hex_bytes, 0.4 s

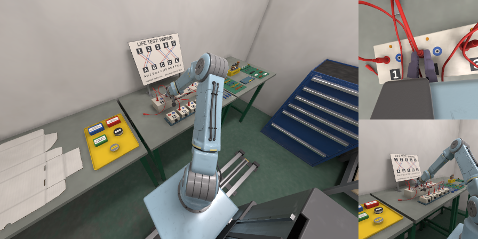R -94 552 758, -42 69 59, 81 -1 59, 11. Base. Camera 1497, 0 74 67, 100 0 0

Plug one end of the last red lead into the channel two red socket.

8138007F1800800800FFF800800800
